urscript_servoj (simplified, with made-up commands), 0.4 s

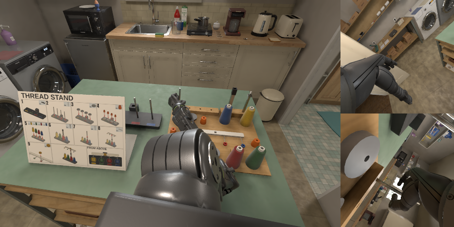R joints -26 19 63 89 -19 -17 -31, 138 -786 85, -31 -93 -20, 94 -33 4, 14, tips 14 20 90, 14 57 91, 5 37 59, -8 34 52, -18 33 47. L joints -20 138 54 114 108 -70 61, 446 158 469, 0 0 -100, -100 0 0, 81, tips 13 10 103, 18 -89 104, 3 -90 105, -11 -90 102, -24 -88 86. Torso joints 818. Base. Head -80 42. Camera 66 -83 615, 13 -73 -67, -98 -17 0
right: servoj([-0.4485, 0.3346, 1.1065, 1.5511, -0.3243, -0.2934, -0.5362])
right: rq_move(212)
right: set_thumb([0.014, 0.020, 0.090])
right: set_index([0.014, 0.057, 0.091])
right: set_middle([0.005, 0.037, 0.059])
right: set_ring([-0.008, 0.034, 0.052])
right: set_little([-0.018, 0.033, 0.047])
left: servoj([-0.3409, 2.4009, 0.9455, 1.9916, 1.8893, -1.2285, 1.0616])
left: rq_move(0)
left: set_thumb([0.013, 0.010, 0.103])
left: set_index([0.018, -0.089, 0.104])
left: set_middle([0.003, -0.090, 0.105])
left: set_ring([-0.011, -0.090, 0.102])
left: set_little([-0.024, -0.088, 0.086])
set_torso([0.818])
set_base([0.000, 0.000, 0.0000])
set_head([-1.3968, 0.7345])

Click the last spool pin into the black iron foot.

right: servoj([-0.4493, 0.3281, 1.1058, 1.5614, -0.3256, -0.2976, -0.5371])
right: rq_move(213)
right: set_thumb([0.014, 0.021, 0.090])
right: set_index([0.014, 0.058, 0.091])
right: set_middle([0.005, 0.036, 0.062])
right: set_ring([-0.008, 0.035, 0.055])
right: set_little([-0.018, 0.033, 0.050])
set_base([0.000, 0.000, 0.0002])
